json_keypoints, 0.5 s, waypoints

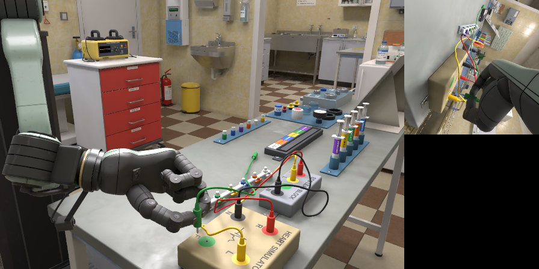R 760 -13 98, 94 15 -29, -14 99 5, 0, tips 23 41 129, 25 66 131, 8 54 76, -13 52 67. Base. Camera 1053 -318 375, -66 68 -33, 72 70 1
{"arm": {"points": [646.9, -31.1, 133.0, 761.7, -23.0, 97.4, 758.9, -3.2, 98.5], "thumb": [22.8, 41.2, 128.5], "index": [24.7, 66.2, 130.9], "middle": [8.3, 54.2, 75.5], "ring": [-13.3, 52.3, 67.4]}, "base": [0.0, 0.0, 0.000]}

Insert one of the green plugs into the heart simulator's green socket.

{"arm": {"points": [647.1, -22.4, 111.2, 761.8, -14.5, 75.4, 759.0, 5.3, 76.5], "thumb": [23.8, 46.5, 126.5], "index": [25.7, 61.0, 128.0], "middle": [8.4, 54.3, 75.5], "ring": [-13.3, 52.0, 67.8]}, "base": [-0.1, 0.0, 0.000]}
